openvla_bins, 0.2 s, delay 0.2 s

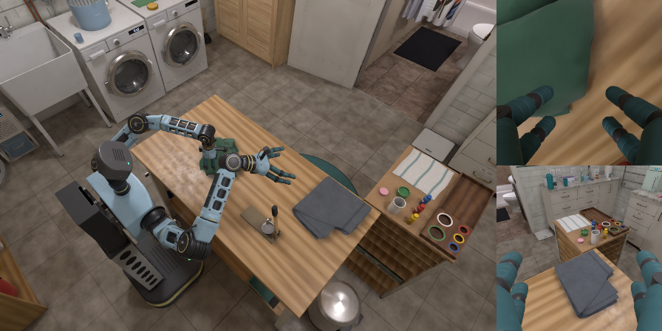R 135 -1 1102, 90 4 44, 23 80 -56, 112, tips 19 -66 131, 19 66 131, -19 66 131, -19 -66 131. L -188 -16 1497, -1 57 82, -6 82 -57, 52, tips 19 34 131, 19 -34 131, -19 -34 131, -19 34 131. Base. Camera 1334, 1 -57 -82

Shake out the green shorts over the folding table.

128 128 128 128 128 128 255 128 128 128 128 128 128 128 128 128 128 128 128 128 129 128 128 128 128 120 128 128 128 128 128 128 128 128 128 128 128 128 128 128 128
